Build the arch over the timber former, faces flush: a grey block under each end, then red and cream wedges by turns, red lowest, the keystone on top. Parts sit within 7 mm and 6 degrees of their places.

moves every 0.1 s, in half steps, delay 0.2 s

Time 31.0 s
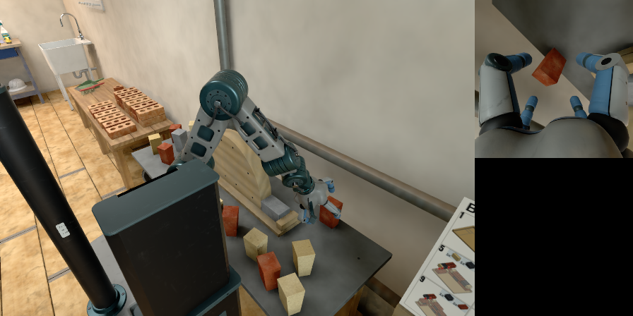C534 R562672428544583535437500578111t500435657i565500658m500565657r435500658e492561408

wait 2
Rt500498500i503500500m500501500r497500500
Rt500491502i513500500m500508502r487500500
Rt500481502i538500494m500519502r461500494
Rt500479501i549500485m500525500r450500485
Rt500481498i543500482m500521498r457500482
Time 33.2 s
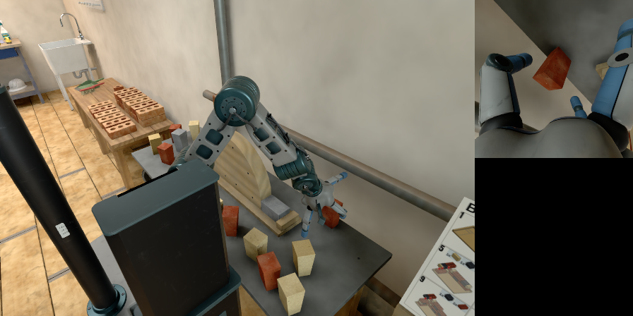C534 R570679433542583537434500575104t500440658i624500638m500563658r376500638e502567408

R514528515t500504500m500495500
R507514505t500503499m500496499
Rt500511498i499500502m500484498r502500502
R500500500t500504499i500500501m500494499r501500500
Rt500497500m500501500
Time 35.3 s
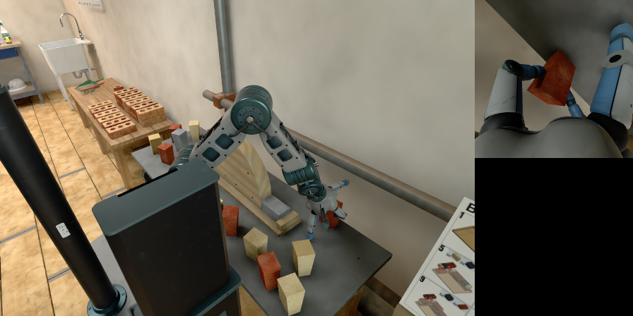C534 R573686436542583536434500576051t500466656i616500645m500536657r384500645e507572410

R471458505485540532500i493500505r507500505
R468464505487544538500i493500504r507500504
R468466502489546541500i493500504
R468468502490546543500
R467466503492546542500i494500503m500455473r504500502
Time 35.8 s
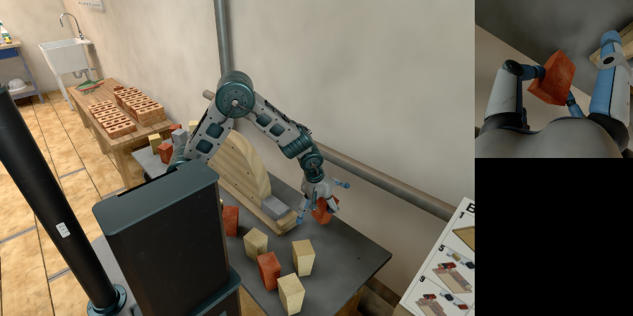C534 R567677436528595517459495591051t500466656i606500651m500536657r394500652e497565421

R466468502496546541500r505500502
R464468500501546540500
R463472498504546540500i498500501r504500502
R462476497506546541500
R465482494508544537500
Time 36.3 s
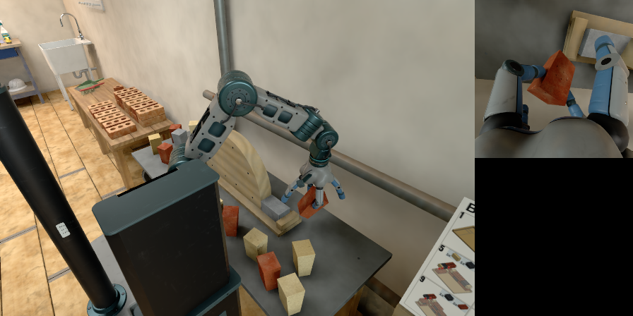C534 R556669436492599508507492599051t500466656i599500655m500536657r401500655e500567423

R467490493510538533500
R472494494510530525500
R482498496508520519500
R492498496506512511500
R495498497
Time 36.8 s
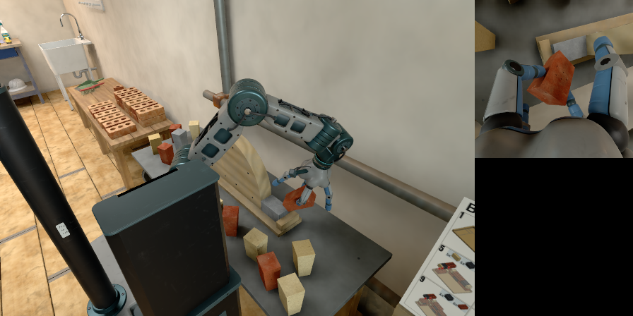C534 R547666436470593521542493591051t500466656i598500656m500536657r403500656e507571415

hold
hold
hold
Rt500527489i509500495r492500495
Ri516500490r484500491
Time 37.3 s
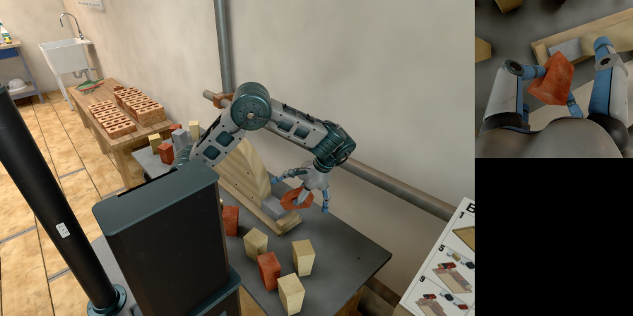C534 R546666436468592523545493589051t500466656i598500656m500536657r403500656e507571414

Ri517500489r483500489
Ri517500488r483500488
Ri516500487r487500490
Rr488500490
hold
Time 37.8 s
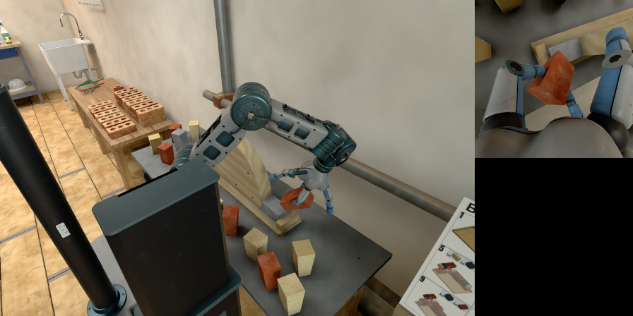C534 R546666436468592523545493589051t500465657i615500645m500535657r386500646e507571414

hold
hold
R500498500501500502500
R497498500501502504500
R496498498502506506500
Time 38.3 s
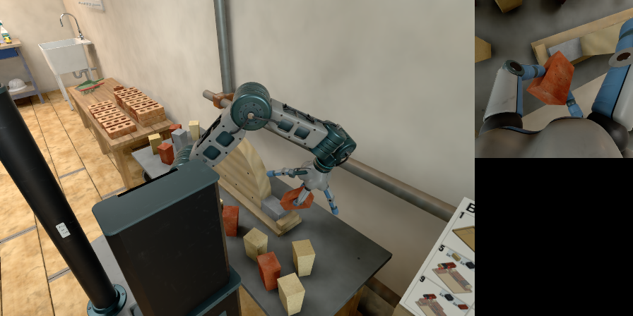C534 R546666436468592523545493589051t500465657i625500637m500535657r374500636e507571414

R493500498503508508500
R490500497506512511500
R489502499507516512500
R488504497510518515500
R483506498510520520500
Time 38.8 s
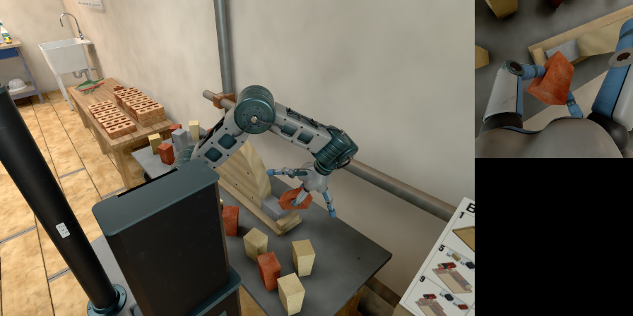C534 R545667436464589527551494586051t500465657i625500637m500535657r374500636e510573411

R483508495512522521500
R483508495514522522500
R482510496516522520500
R483510498516522520500
R484510500516520520500
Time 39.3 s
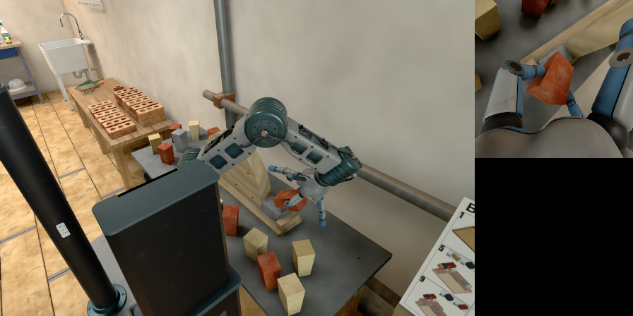C534 R540669436456578544568497573051t500465657i625500637m500535657r374500636e518580399

R486510498515518516500
R489510499513514513500
R489506499510510510500
R493504501507506505500
R494502502
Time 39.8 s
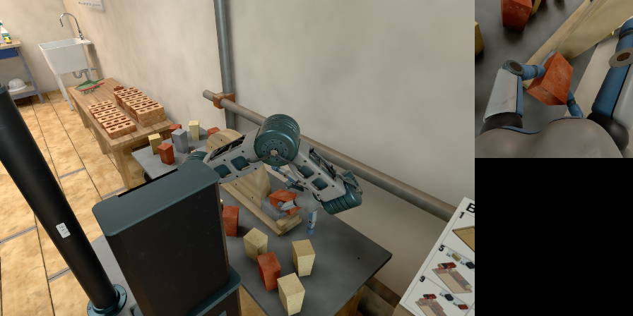C534 R537671436454566559578500562051t500465657i625500637m500535657r374500636e521585392

R487504515501500502500
R480506526
R475510533
R473514534502498499500
R480520526
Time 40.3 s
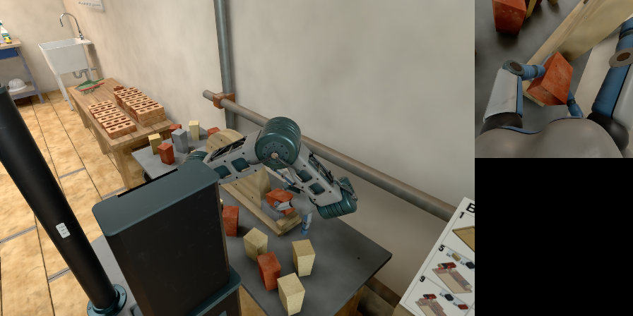C534 R534673439454563562580500560051t500465657i625500637m500535657r374500636e521586393

R488520514
R495514504
R497510500
hold
R500502500
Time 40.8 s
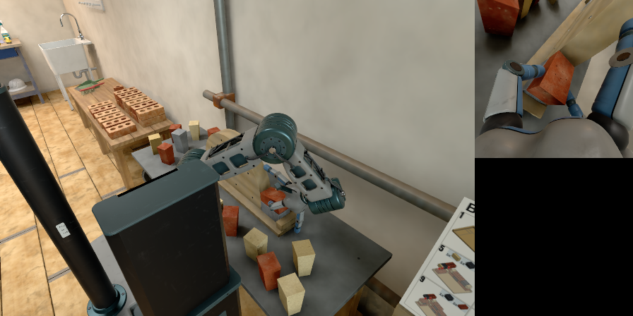C534 R530678445453563562580499560051t500465657i625500637m500535657r374500636e521586397

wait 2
Rt500515495i501500499m500476490
R500500500t500499500i499500500m500500501
R502490496497502500500t500498500i501500500m500502500
R504478492493506498500t500496500i501500499m500504500
R510460484484520492500t500490500i501500499m500510500r500500501
R514452476473534488500t500483500i499500501m500519500r501500501
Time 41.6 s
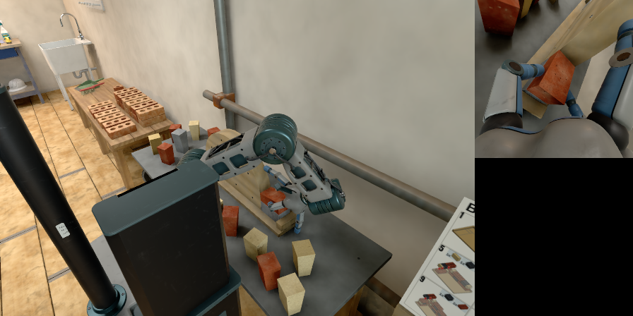C534 R530677444454564562580499560056t500462657i625500637m500537657r374500636e519584397

R515456470465544487500t500487500m500514500r502500502
R515464468459548489500m500508500
R515474468457552493500
R514482466458552495500
R513490462459552499500
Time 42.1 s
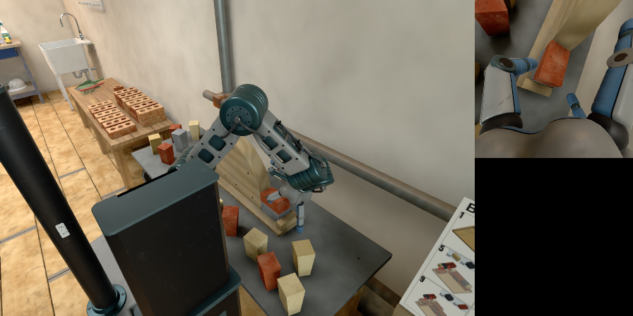C534 R535667437482583552596503527088t500446657i624500638m500553657r375500637e496564406

R514494459458554502500
R512500457459554506500
R510502457461554508500
R510506454463556511500
R510508451465556514500
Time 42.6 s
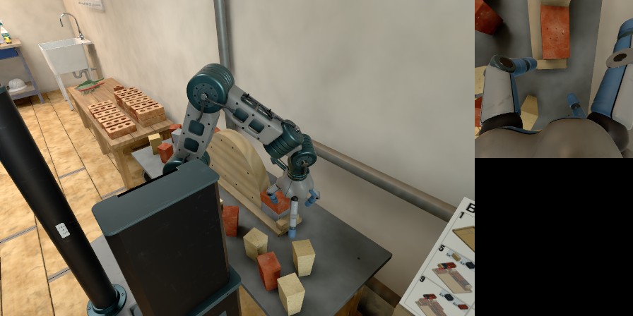C534 R538666425500597523597506477088t500446657i624500638m500553657r376500638e482558417

R509510450466556519500
R509510450468556520500
R509510453469558522500
R509512453473558524500
R509514453477558528500
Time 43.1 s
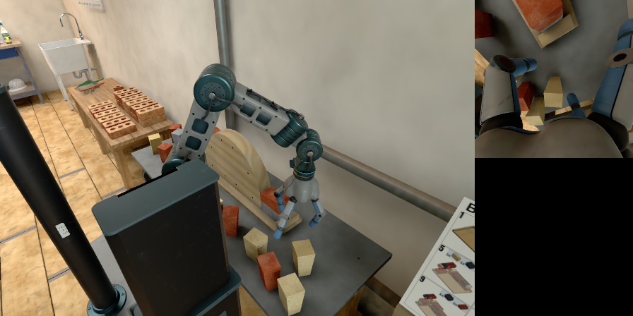C534 R540668411489599496571505430088t500446657i624500638m500553657r376500638e490562420

R507514451479556529500
R507514447484554528500
R505512445487548525500
R505512451492534519500
R504510464497518510500
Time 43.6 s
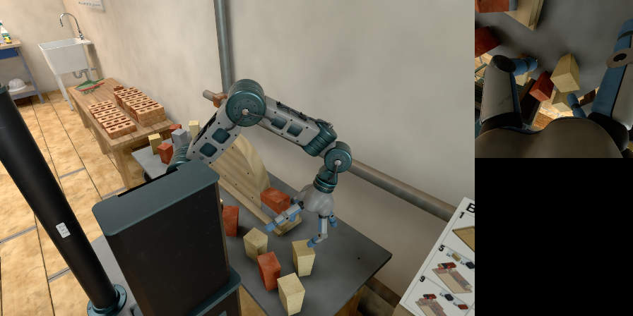C534 R541671398461591490526501403088t500446657i624500638m500553657r376500638e510574414

R502504480
hold
R500500500
R498500501498500501500
hold
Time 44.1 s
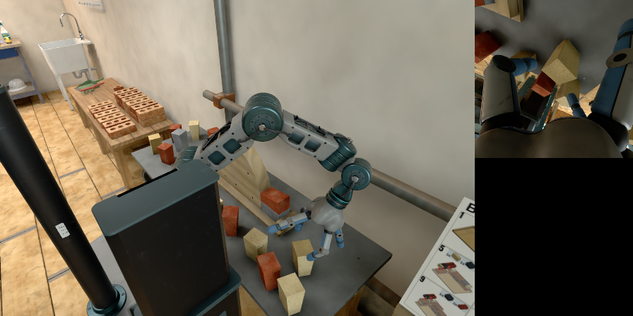C534 R542672391454588494514500401088t500446657i624500638m500553657r376500638e514577410

hold
hold
R500522497500502500500
R502544499500504500500
R500554500
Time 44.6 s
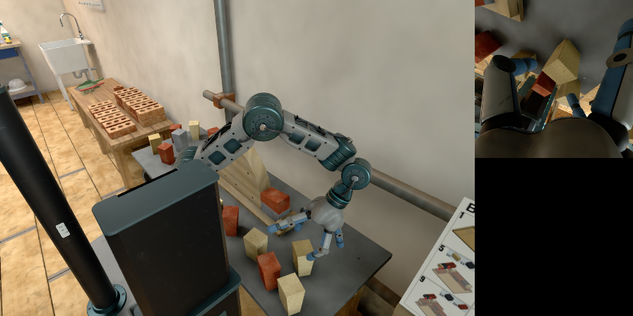C534 R542672392453588493514500401088t500446657i624500638m500553657r376500638e514578410

R500552500
R499542498
R500528500
R500514500
hold
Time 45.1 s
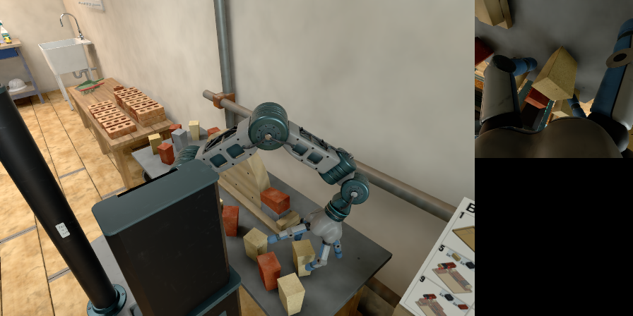C534 R542684391453588494512500401088t500446657i624500638m500553657r376500638e518584409

R500500500
hold
hold
Rt500512500m500488500
hold
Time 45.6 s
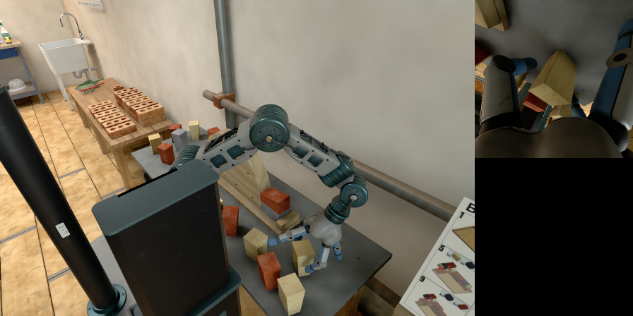C534 R542686391453588494512500401088t500446657i624500638m500553657r376500638e518585409

Rt500512500m500488500
Rt500512500m500488500
Rt500505500m500495500
Rt500508497i497500503m500487496r503500503
Rt500518492i495500505m500472488r506500505
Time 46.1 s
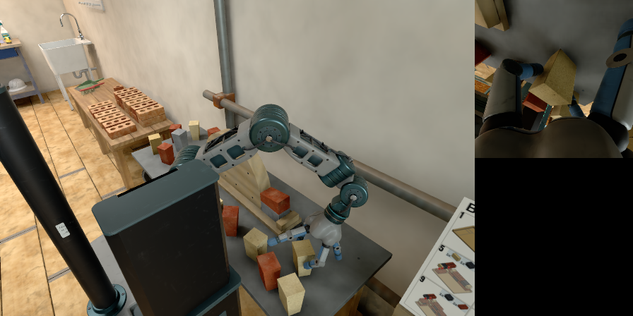C534 R542686391453588494512500401056t500463658i624500638m500538658r376500638e518585409

Rt500529486i493500506m500457476r507500506
R500494500t500529486i493500506m500456475r507500506
R501486502502500499500t500529486i493500505m500456474r507500505
R502472509502490493500i493500505r507500505
R500458520506474485500i493500505r507500505
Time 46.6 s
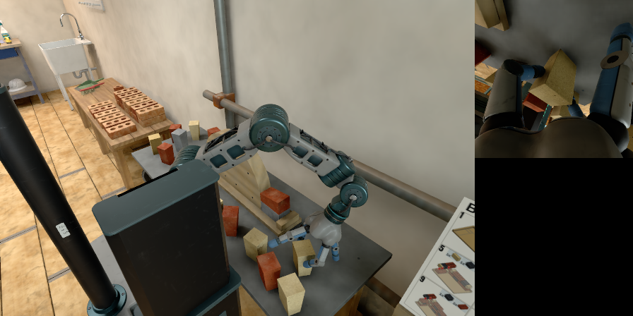C534 R542685392453588494512500401051t500466656i616500645m500536657r384500645e518585409

R500448533508460478500t500528487i493500505r507500505
R500448538512452473500i493500505r507500505
R501454540516448472500i494500504r506500504
R501458540519446472500
R501460540522446473500i499500500r501500500
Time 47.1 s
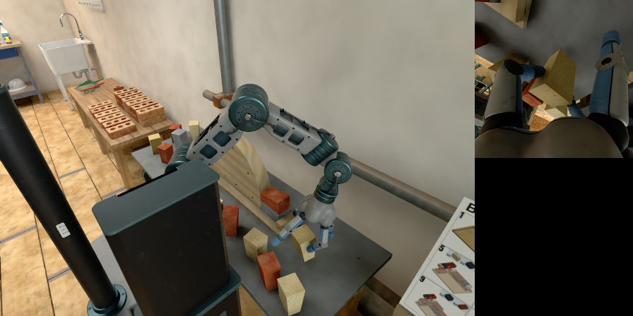C534 R543675399475596490547503412051t500466656i606500652m500536657r394500652e502570416

R498460540526448475500
R498460540528448478500i499500500
R500458538528446481500i496500502r503500501
R500460538530446484500i495500503r505500502
R498460537532448485500
